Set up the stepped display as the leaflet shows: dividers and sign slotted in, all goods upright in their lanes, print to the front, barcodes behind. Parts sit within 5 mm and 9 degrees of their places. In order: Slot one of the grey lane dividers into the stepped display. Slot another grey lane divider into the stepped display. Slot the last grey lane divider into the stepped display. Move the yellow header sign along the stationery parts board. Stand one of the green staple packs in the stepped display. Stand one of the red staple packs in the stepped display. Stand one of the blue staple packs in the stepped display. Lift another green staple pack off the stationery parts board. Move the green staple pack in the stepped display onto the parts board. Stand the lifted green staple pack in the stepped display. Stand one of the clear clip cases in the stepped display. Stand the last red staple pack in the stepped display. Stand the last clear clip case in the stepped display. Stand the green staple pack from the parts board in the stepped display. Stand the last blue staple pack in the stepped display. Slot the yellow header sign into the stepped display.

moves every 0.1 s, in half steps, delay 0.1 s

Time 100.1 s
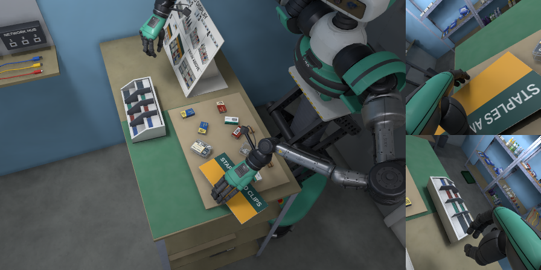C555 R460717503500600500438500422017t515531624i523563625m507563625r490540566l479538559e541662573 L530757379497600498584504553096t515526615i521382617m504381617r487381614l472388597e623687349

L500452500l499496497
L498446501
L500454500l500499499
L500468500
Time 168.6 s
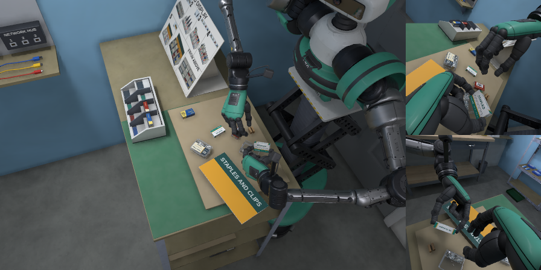C555 R542718413540591487453508412026t515526625i524567626m506567626r490540566l479539560e525654525 L553727399543536582589471466031t515485624i515423625m507455563r489457556l478458551e638695350

R520468474492486488500 L503486508526480455500e504492499
R517474477492488490500 L503486509524482455500
R514480480493490492500 L505486509523486458500
R511486488495494493500 L505490507518490466500
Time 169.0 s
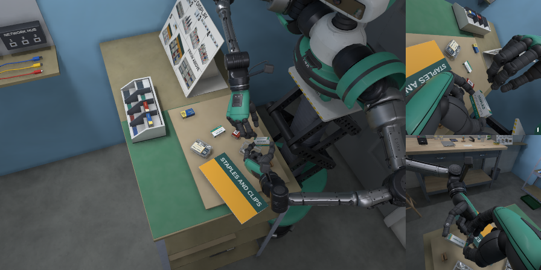C555 R546711407549586487463507407026t515526625i524567626m506567626r490540566l479539560e523659522 L554723401538506592580449470031t515485624i515423625m507455563r489457556l478458551e639694350

R506490494497496497500 L501492504512494479500
R503496497 L501494502507496489500
hold
hold
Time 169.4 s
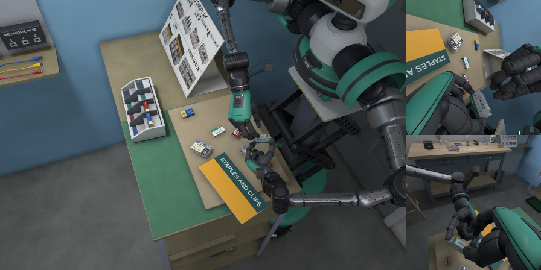C555 R548710406551585486466506406026t515526625i524567626m506567626r490540566l479539560e523662520 L554721401534493594574440469031t515485624i515423625m507455563r489457556l478458551e639694350

hold
R507514502501500497500
R514528504e500504494
R520534502501500497500e500504494
R521530499501502497500e500502494
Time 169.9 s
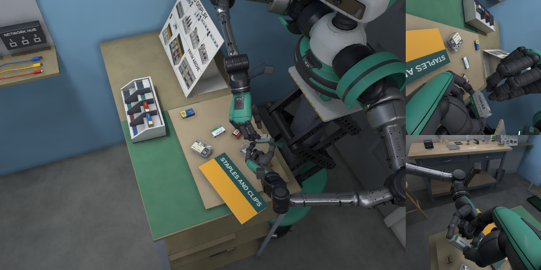C555 R549713406552584487466506406026t515526625i524567626m506567626r490540566l479539560e523662520 L554721401534494594574440469031t515485624i515423625m507455563r489457556l478458551e639694350

R518526498e500502494
R512520498e500504494
R506510498e501500496 L500498500
Re501500496
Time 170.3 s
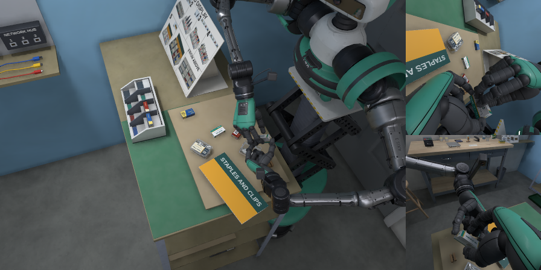C555 R553718405553584487465507407026t515526625i524567626m506567626r490540566l479539560e523663518 L554721401534494594574440469031t515485624i515423625m507455563r489457556l478458551e639694350

hold
hold
Rt500504500i500495500m500496500
Rt500506500i500493500m500494500
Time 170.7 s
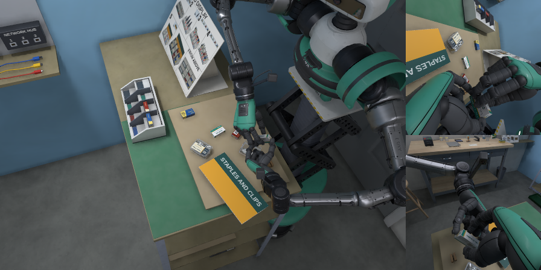C555 R553719405553584487465507407026t515526625i524567626m506567626r490540566l479539560e523663518 L554721401534494594574440469031t515485624i515423625m507455563r489457556l478458551e639694350

Ri500493500m500494500
Rt500505500i500493500m500494500
Rt500505500i500493500m500494500
Rt500505500i500498499m500494500
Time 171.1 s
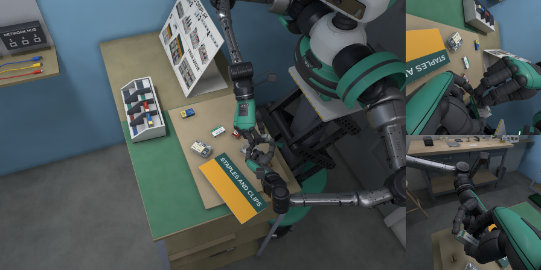C555 R553719405553584487465507407012t515533625i524559626m507560626r490540566l479539560e523663518 L554721401534494594574440469031t515485624i515423625m507455563r489457556l478458551e639694350

Rt500503499i499496498m500498499l500500499
Rt500509497i499494498m499497498r500500498l500500498
Rt501513495i499491497m499495496r500500497l501500497
Rt501513495m499494496r500500497
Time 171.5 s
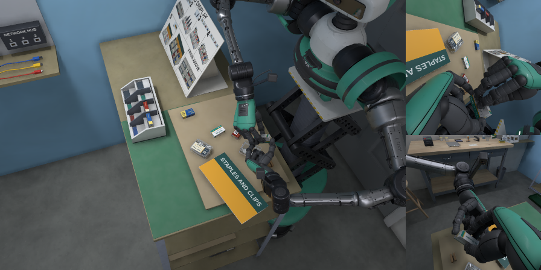C555 R553719405553584487465507407010t515534625i524558626m506559626r490540565l478539559e523663518 L554721402534494594574440469031t515485624i515423625m507455563r489457556l478458551e639694350

Ri498491497r500500497l501501497
Rr500500497
Rm500494498r500500497l500500498
Rr500500497l500500498
hold
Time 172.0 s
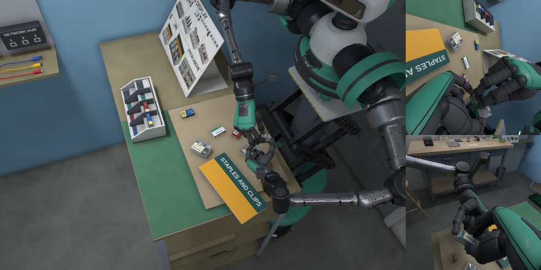C555 R553719405553584487465507407009t515534624i524558626m506558625r490540560l479540555e523663518 L554721402534494594574440469031t515485624i516423625m507455563r489457556l478458551e639694350

Rr500501497l500501498 Lt500490499i500510499
Lt500497500i500503500
Lt500501500i500499500
Rr500501499l500501498 Lt500501500
Lt500502500i500499500
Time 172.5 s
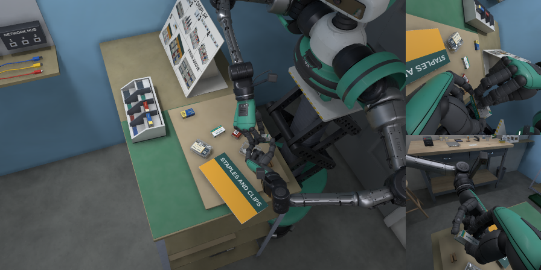C555 R553719405553584487465507407009t515534624i524557626m506558625r490541557l478541552e523663518 L554721401534494594574440469033t515486624i515421626m507455563r489457556l478458551e639694350

Lt500502500i500498500
Rr499501499 Lt500505500i500494500m500501502r500501501l500501501
Lt500510500i500489500m500501505r500502504
Lt500513500i500486500m500500506r500501503l500501504
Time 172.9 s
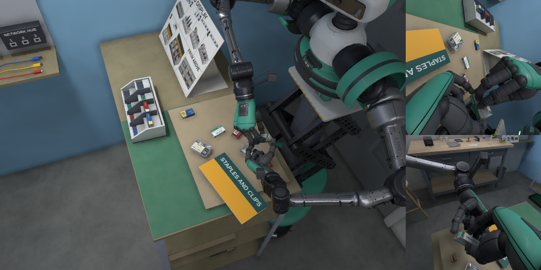C555 R553719405553584487465507407009t515534624i524557626m506558625r490542556l478542551e523663518 L554721401534494594574440469039t515490624i515417626m507455564r490458557l478459551e639694350

Lm500500506r500501507l501501503
Lm500500505l501501506
Lm500501505r500501505
R500496500 L499500498l501501504
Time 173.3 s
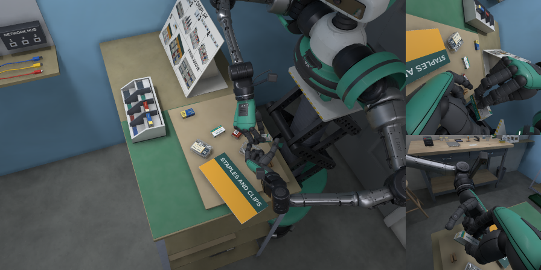C555 R553719405553584487465507407009t515534624i524557626m506558625r490543556l478542551e523663518 L554721401534494594574440469056t515502624i515405626m507456572r490460564l478461557e639694350

R491488503 L491502480498500501500l500500502
R476480511503502501500 L483502464496500506500
R455484522506508504500 L472504468490500514500l500500501
R436490535509512507500 L465508485483500525500
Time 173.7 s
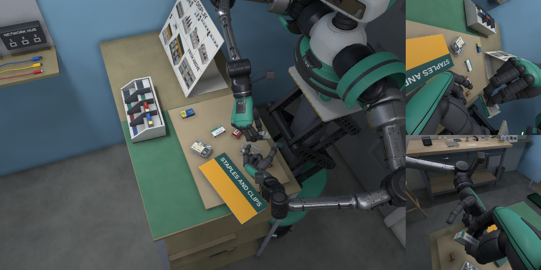C555 R549716407552584487464508407009t515534624i524557626m506558625r490543556l478542551e523662520 L552722396534497594576442470056t515502624i515405626m507456574r490460566l478461559e638695350

R418500550514518510500e504480541 L461510503475502537500l501500500
R406506559517522511500e506474542 L458512519469502543500
R403510562517524513500e508476540 L459512527465504544500
R402510560517524513500e508480533 L459510527463506545500
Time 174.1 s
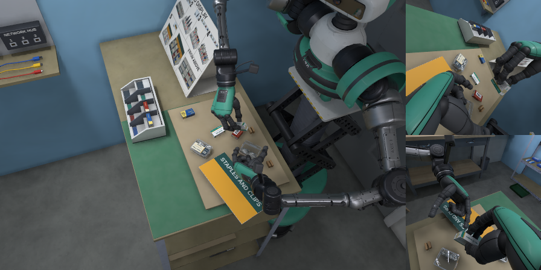C555 R531717418544589489451514414009t515534624i524557626m506558625r490543556l478542551e523659528 L543726398533523591589459479056t515502624i515405626m507456574r490460566l479461560e634698350

R401514561517524513500t503513496r500501500e506488530 L461512527460506544500
R401512561515524514500e507486527 L461512527460508542500
R402512560516524516500 L461514527459510540500
R402510560514524516500 L459512529458512538500
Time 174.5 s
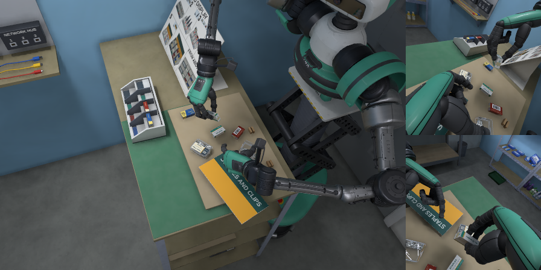C555 R510720431534594493435518427009t515534624i524557626m506558625r490543556l478542551e525655535 L534730402525558578597483481056t515502624i515405626m507456574r490460566l479461560e630699351

R402512560514524516500 L459512529458512536500
R403512562514524516500e504494511 L460514531457514534500
R402512560514524516500e503492503 L462514530454514533500
R401512561512524517500e503492501 L462514530454516531500
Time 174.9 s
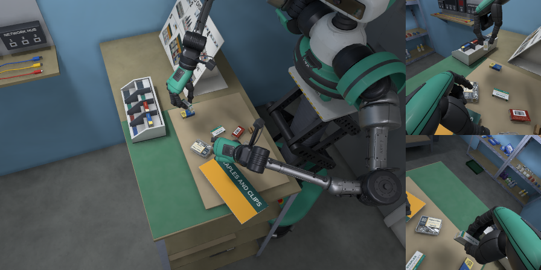C555 R488722444522598498421517441009t515534624i524557626m506558625r490543556l478542551e526654539 L525734408513584553597501474056t515502624i515405626m507456574r490460566l479461560e623701352

R402512560510526518500 L462516530452518527500
R402510560511526519500 L460516531452518526500
R402514560513524519500 L461518533451518524500
R404516557510522518500 L460518531450520522500
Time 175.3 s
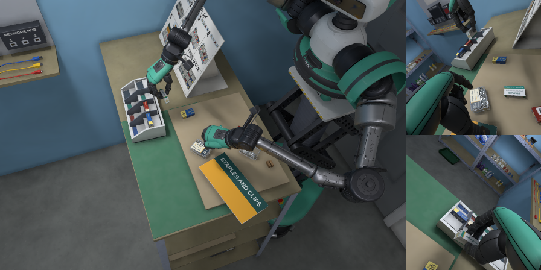C555 R467725457510599503410510458009t515534624i524557626m506558625r490543556l478542551e526654539 L516738413500598520591508460056t515502624i515405626m507456574r490460566l479461560e614703355

R415520549508520516500 L461518529450520520500e440502523
R432524541507516514500e492526490 L465518527453518517500e443498524
R458524525e491526493 L473514520462514511500
R479518512501504504500e495518498 L482510515475510507500
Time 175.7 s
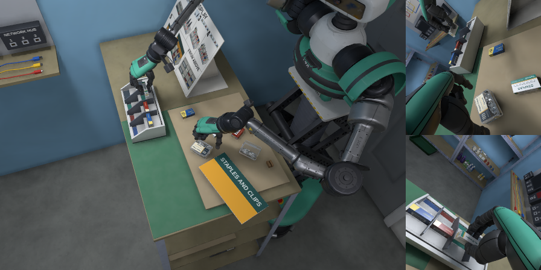C555 R450730468501600508404503471009t515534624i524557626m506558625r490543556l478542551e524658537 L507742418488598487584503446056t515502624i515405626m507456574r490460566l479461560e601704360

R492510503e500508500 L492504507489504504500
hold
L502500499500500500500
hold
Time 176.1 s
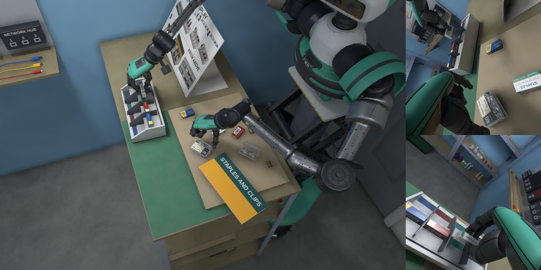C555 R448732468500600509404502472009t515534624i524557626m506558625r490543556l478542551e524661536 L505743419486597479583500444056t515502624i515405626m507456574r490460566l479461560e597704362

L500502500
R501504502497500503500 L500512500
R500510500494500506500 L500522500
R500518500 L500530500500498500500
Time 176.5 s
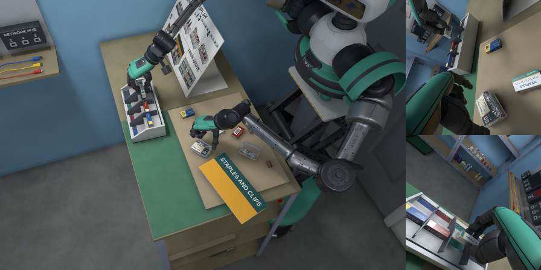C555 R448732469498600507404500472009t515534624i524557626m506558625r490543556l478542551e524661537 L505745418486597479582500443056t515502624i515405626m507456574r490460566l479461560e597704362

R502524499497500503500 L499530498
R500528500 L502528499
R500530500 L502524499
R502528499 L500520500
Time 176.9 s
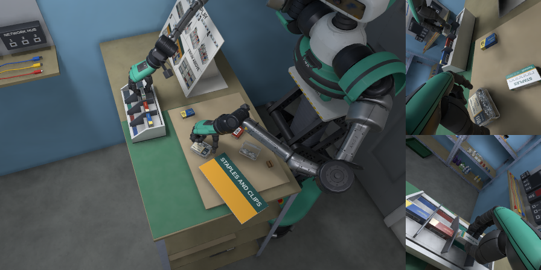C555 R448738468496600505404498472009t515534624i524557626m506558625r490543556l478542551e524663538 L505751418486597479583500444056t515502624i515405626m507456574r490460566l479461560e598707363

R502522499 L500518500
R500516500 L500514500
R500512500 L500510500
R500506500
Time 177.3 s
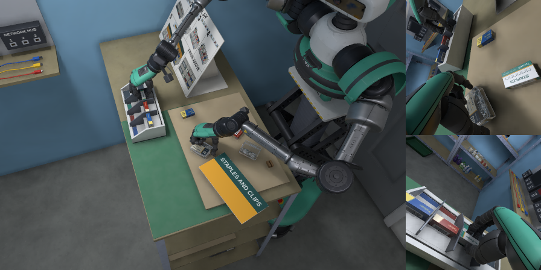C555 R448742468496600505404498472009t515534624i524557626m506558625r490543556l478542551e523665537 L505755418486597479583500444056t515502624i515405626m507456574r490460566l479461560e599708363

hold
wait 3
Rt501506499i499496499m500497499 Lt500495500i500504500
Rt500499500i500499500m500499500
Ri500501500m500501500 Lt500495500i500504500
